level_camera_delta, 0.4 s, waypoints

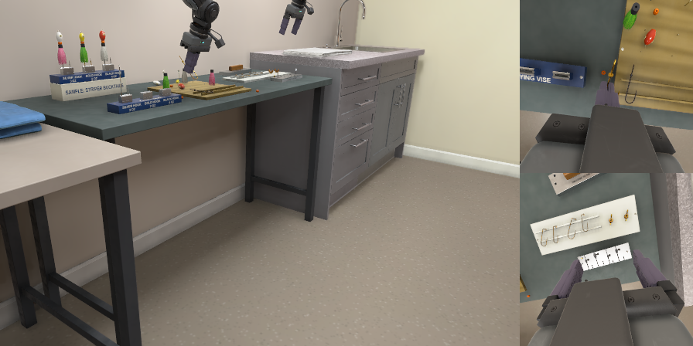R 140 57 2114, -27 94 21, 61 0 80, 94. L -241 173 1476, -31 93 17, 60 5 80, 1. Base. Camera 1099, 1 35 94, 100 -3 0

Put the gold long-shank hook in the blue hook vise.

R500500500 L430486401532498541499 B500500500
